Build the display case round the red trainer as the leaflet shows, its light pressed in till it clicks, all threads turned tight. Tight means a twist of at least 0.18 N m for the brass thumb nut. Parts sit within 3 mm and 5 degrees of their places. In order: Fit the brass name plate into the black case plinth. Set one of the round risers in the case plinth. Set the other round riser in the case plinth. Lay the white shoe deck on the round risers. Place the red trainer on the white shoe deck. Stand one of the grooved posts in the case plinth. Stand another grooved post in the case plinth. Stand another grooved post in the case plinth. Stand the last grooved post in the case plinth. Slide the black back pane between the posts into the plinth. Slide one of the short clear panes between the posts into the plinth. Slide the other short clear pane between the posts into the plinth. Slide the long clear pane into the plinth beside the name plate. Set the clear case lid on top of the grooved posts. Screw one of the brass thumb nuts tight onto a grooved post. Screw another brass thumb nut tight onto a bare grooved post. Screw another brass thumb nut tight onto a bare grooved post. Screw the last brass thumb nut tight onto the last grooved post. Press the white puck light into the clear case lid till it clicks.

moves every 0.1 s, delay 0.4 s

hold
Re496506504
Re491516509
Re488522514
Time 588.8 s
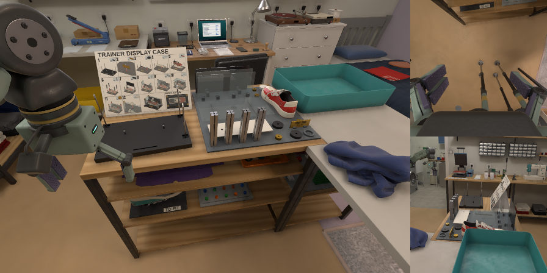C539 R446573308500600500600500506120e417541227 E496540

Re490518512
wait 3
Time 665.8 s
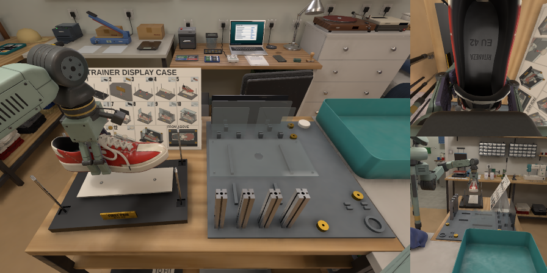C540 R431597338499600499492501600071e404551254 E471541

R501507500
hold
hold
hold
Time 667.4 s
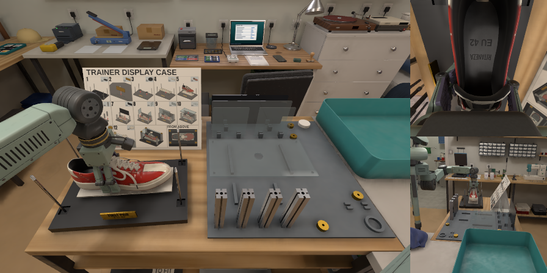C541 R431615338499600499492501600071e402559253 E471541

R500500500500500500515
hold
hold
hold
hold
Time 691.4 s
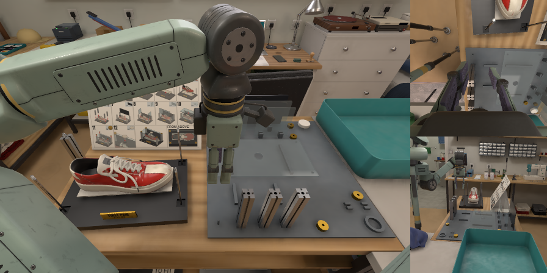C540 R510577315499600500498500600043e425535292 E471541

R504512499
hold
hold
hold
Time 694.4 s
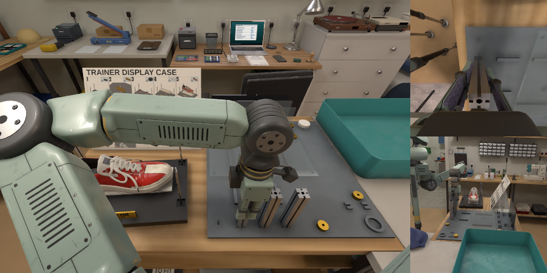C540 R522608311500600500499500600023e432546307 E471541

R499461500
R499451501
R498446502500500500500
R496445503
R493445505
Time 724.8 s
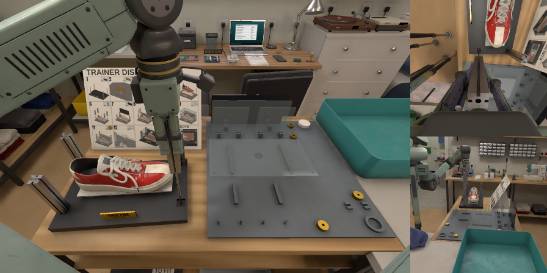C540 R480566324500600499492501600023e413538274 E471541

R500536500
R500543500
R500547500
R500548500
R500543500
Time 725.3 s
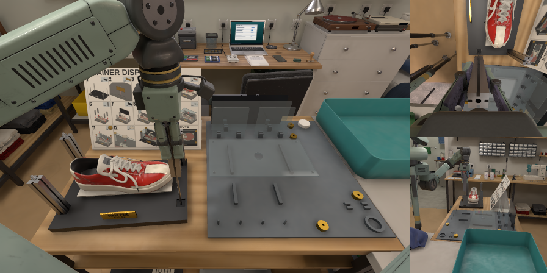C540 R481571324500600499492501600023e412541274 E471541

R501537500
R501526500
R500518500
R500511500
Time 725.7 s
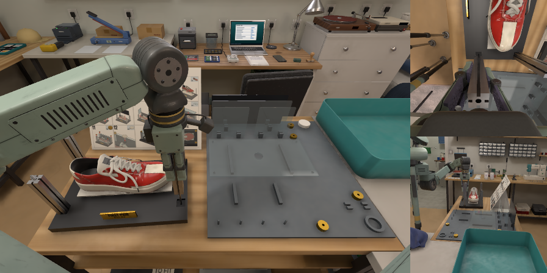C540 R481591324500600499493501600023e409550274 E471541

R500508500
hold
hold
R501500500
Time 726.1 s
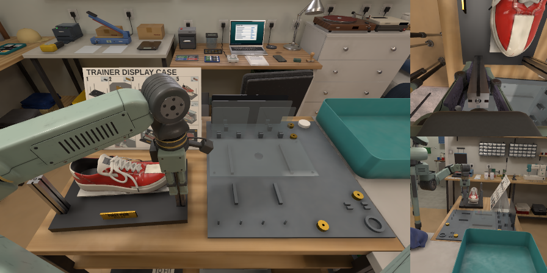C540 R480604324500600499492501600023e407556274 E471541

hold
R501500500500500500510
hold
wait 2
R499498500
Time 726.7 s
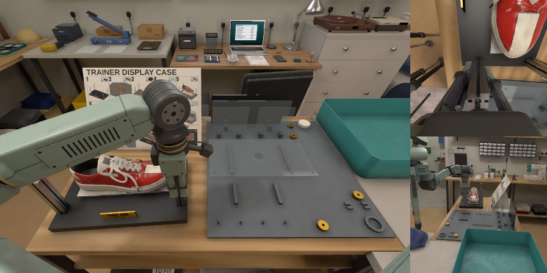C540 R481605324500600499493501600023e407557274 E471541

R499488500
R500475500
R500461500
R501452501
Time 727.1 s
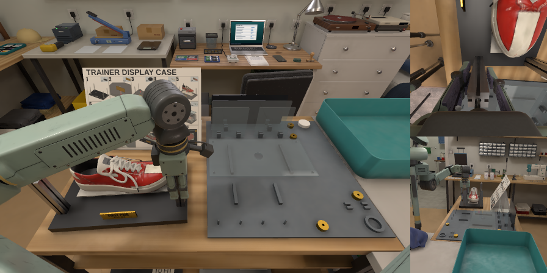C540 R481606324500600499493501600033e407557275 E471541

R505450507
R513456515500500500484
R524472528500501500500
R533490538
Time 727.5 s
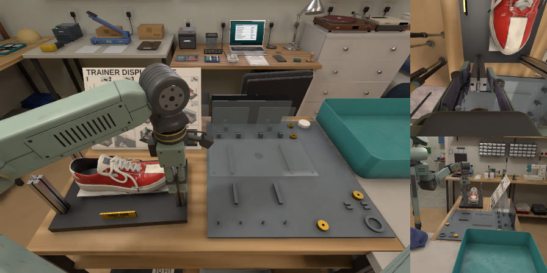C540 R481596324500600499493501600033e408552274 E471541

R538499544500501500500
R538501544500501500500
R538501544500502500500
R538501545
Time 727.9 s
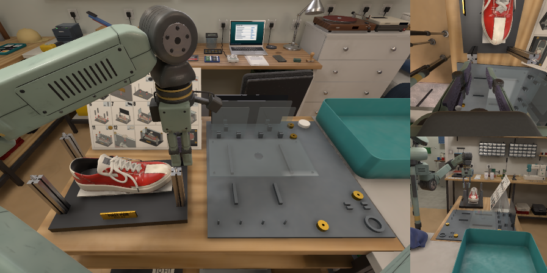C540 R488578333500600499493501600024e418540286 E471541

R537502544501501499500
R538502544502501499500
R538502544
R538501544501501500500
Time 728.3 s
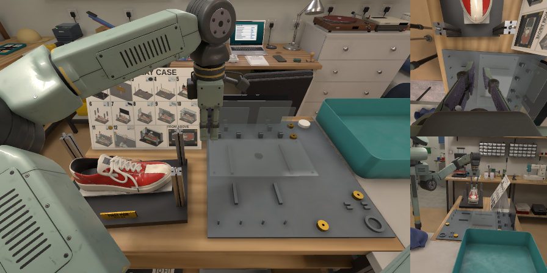C540 R502577349500600498495502600017e430538300 E471541

R538502545501502500500
R538502545
R538502544501501500500
R537502544501501500500
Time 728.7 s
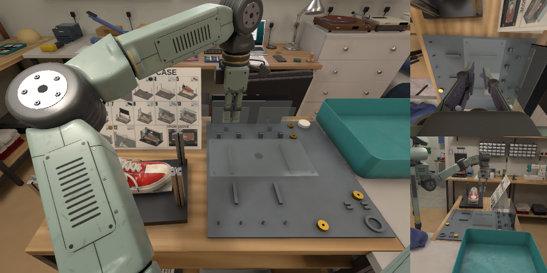C540 R517577367500600499497501600017e447538315 E471541

R534502540502501500500
R529503534502501500500
R520502524502501501500
R512502515
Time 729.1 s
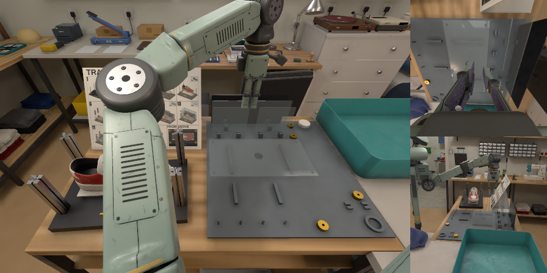C540 R533577386501600498499502600017e471540326 E471541

R505501508
hold
hold
R500501500500500500500
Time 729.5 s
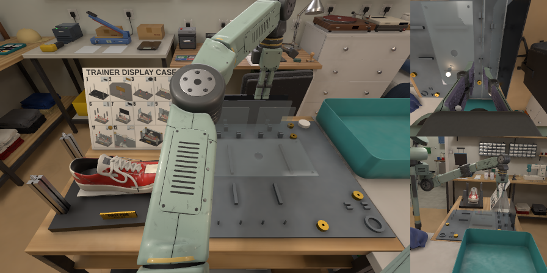C540 R546577400500600499500501600017e500545329 E471541

hold
B501499500
B509495501
R500500501 B521488502
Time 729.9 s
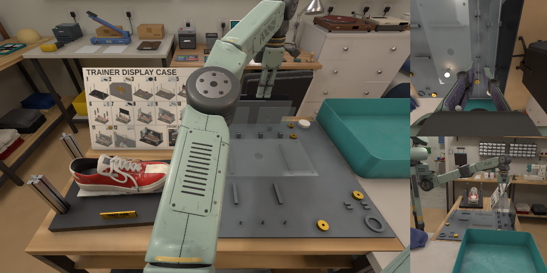C540 R546578401500600500500500600017e501545329 E471541

B534480503
B539477504
B536479503
B524486502
B510494501
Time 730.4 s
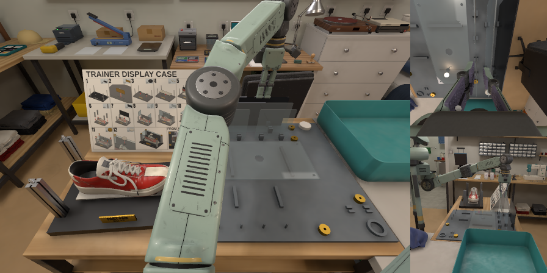C540 R547577402500600500501500600017e501545330 E471541

hold
hold
hold
hold
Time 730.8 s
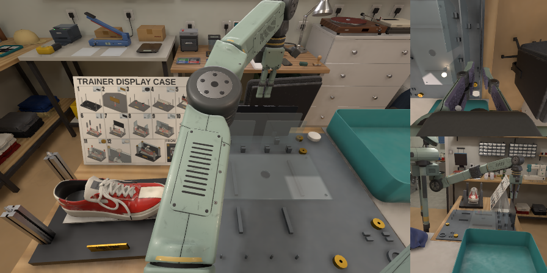C541 R546578401500600499500501600017e501545328 E471541

hold
hold
hold
R501500501
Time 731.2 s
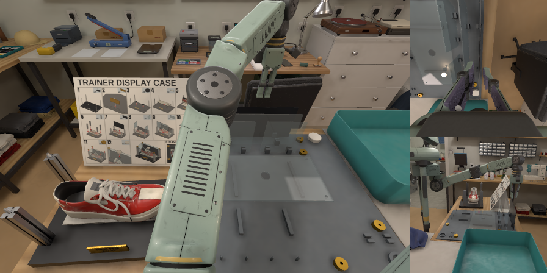C540 R547578402500600500501500600017e501545329 E471541

R501500501
hold
hold
hold
hold
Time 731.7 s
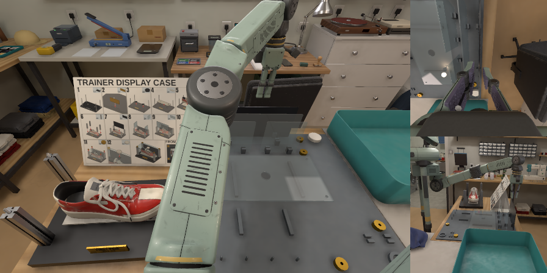C540 R547577402500600500500500600017e502545329 E471541

hold
R500500499
hold
hold
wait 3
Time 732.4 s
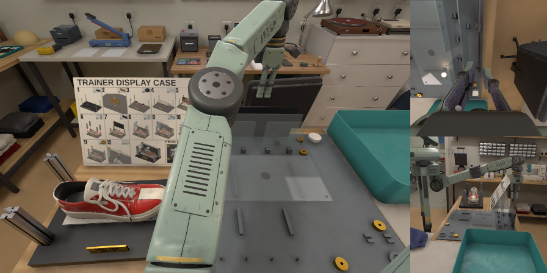C540 R547578402500600500501500600017e502545329 E471541

hold
R498510500
R495521500500500501500
R493532500
R494536500
R496537500500500500500
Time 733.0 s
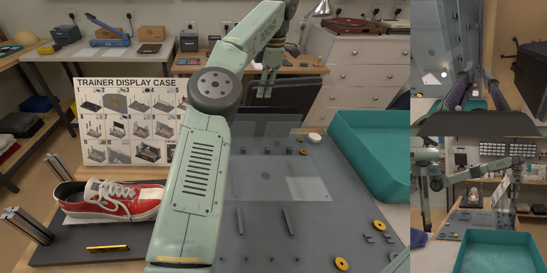C540 R547578402500600500501500600017e502545329 E471541

R498536500
R500535500
R500531500
R500523500
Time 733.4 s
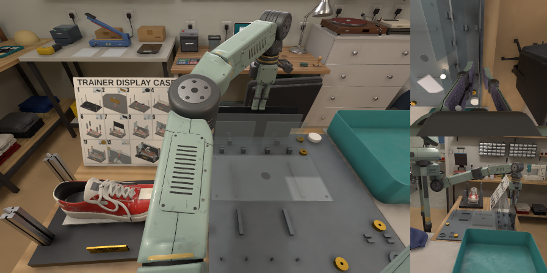C540 R544592402499600500500500600017e493549331 E471541

R500514500
R501506500
R500502500
R500500500
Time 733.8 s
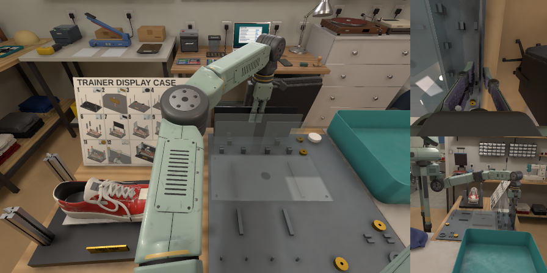C540 R544606402499600500500500600017e487556333 E471541

R500500500500500500482
hold
hold
hold
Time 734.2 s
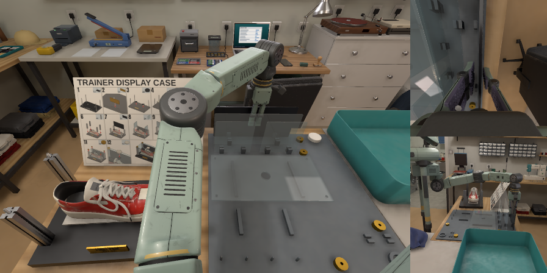C540 R544608402499600500501500600017e486558334 E471541

hold
hold
hold
hold
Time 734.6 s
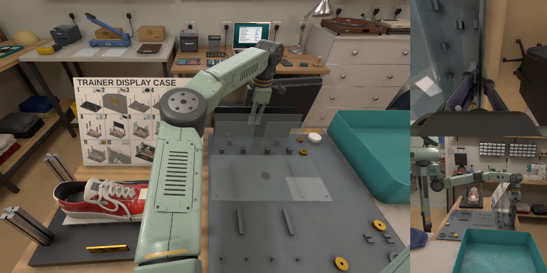C540 R544608402499600500501500600003e486558334 E471541

hold
hold
R500487500
R500474500
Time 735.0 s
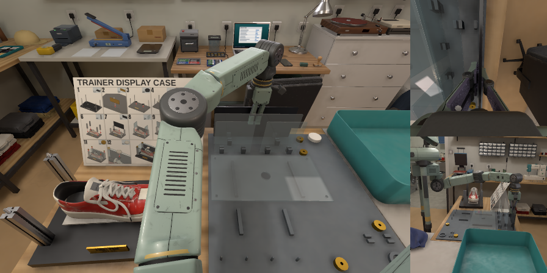C540 R544608402499600500501500600002e487558334 E471541

R500460498501500500500
R499451496
R497445495
R498445493
R498446486
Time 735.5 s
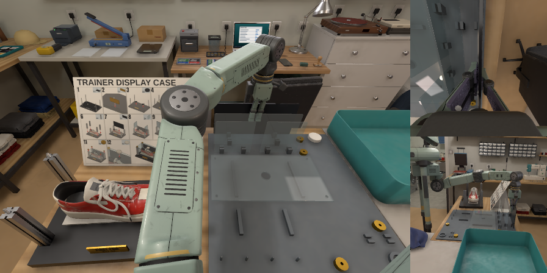C541 R544603402499600500501500600002e488555333 E471541

R498449478
R498459467
R499470457
R499482450499499500500
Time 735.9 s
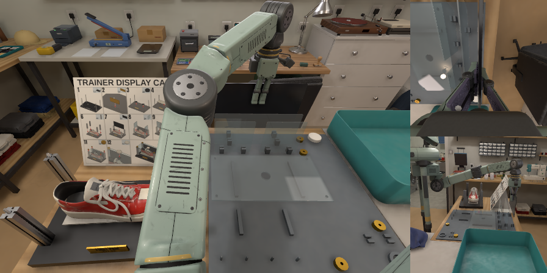C541 R543578399499600500501500600002e492543329 E471541

R499491445
R495498445499499500500
R490500445e462496489
R482500446498499500500e460504490
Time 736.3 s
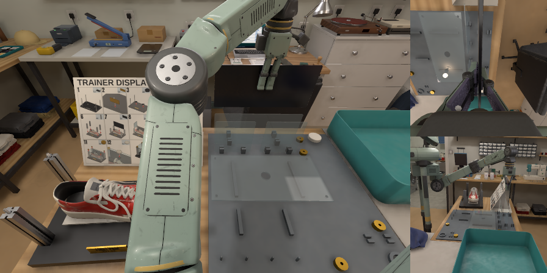C540 R543564386499600501501499600002e485535325 E471541

R475499451e460504488
R466500458499499500500e456502482
R458500465499499500500
R451500472
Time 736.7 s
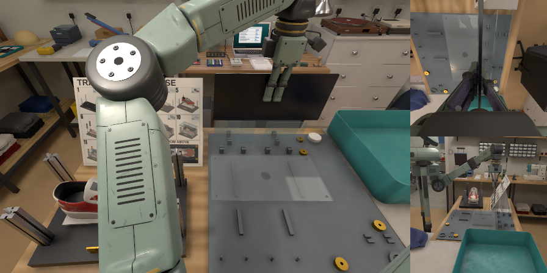C540 R541562363498600502499498600002e468531319 E471541

R448500481498498499500
R445500488e456508470
R443500494499499500500e460509469
R443500497e464513471
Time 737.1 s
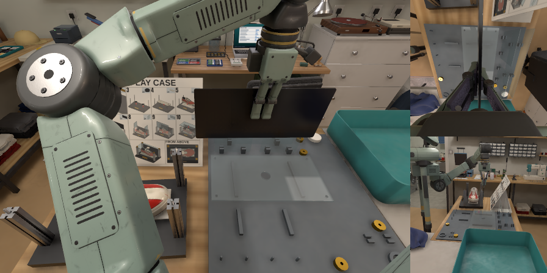C540 R525562343499600501498498600002e445533310 E471541

R444500500500499500500e468514471
R443500501e470508465
R442500501e474499458
R444500501e479500462
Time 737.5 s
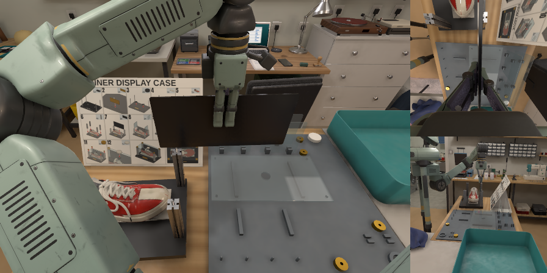C540 R505562339500600500496500600002e431536300 E471541

R444500501500499501500e482501464
R444500501e485499465
R445499500500499500500e488501469
R452499500500499500500e493497472
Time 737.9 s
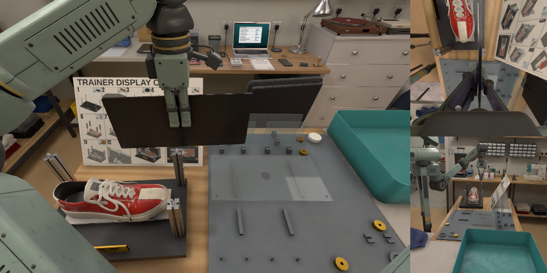C540 R478562338500600500496500600002e416539281 E471541

R459501501e496495477
R472502501
R486504500
R495504500
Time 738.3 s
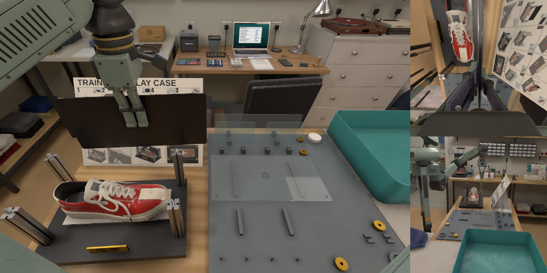C540 R457562339500600500495500600002e412540271 E471541

hold
hold
hold
hold
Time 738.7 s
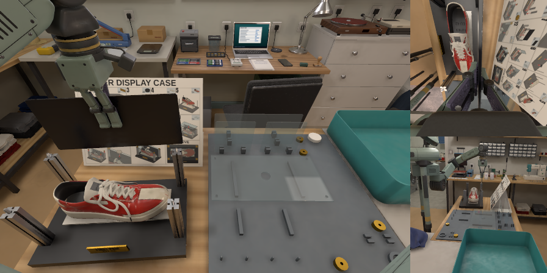C540 R444563339500600500494500600002e410540264 E471541

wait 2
R494503500
R488506500501500501500
R486509499
R489509499
R495507500501500500500
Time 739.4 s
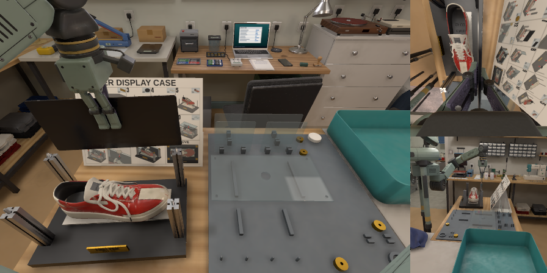C540 R444563339500600500494500600002e409540264 E471541

R498505500
hold
R500501500
hold
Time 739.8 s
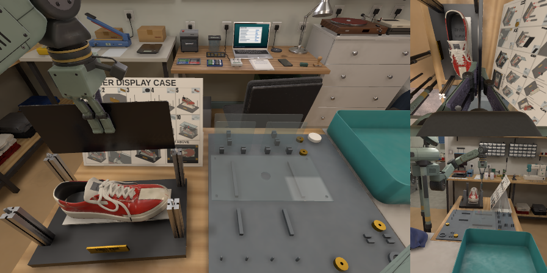C540 R439567338499600501494499600002e408543261 E471541

hold
hold
R500500499
R501501499
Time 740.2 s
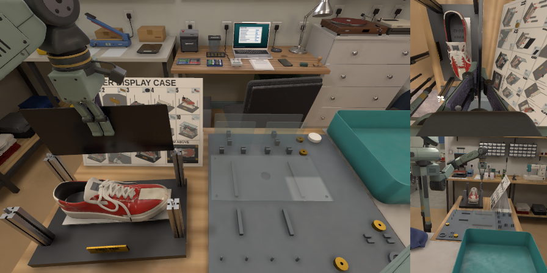C540 R439568338499600502494498600002e407544261 E471541

R501502499
R500503500
R500504500e501497497
R500504500e502494495
Re501495496
R500499500e500501502
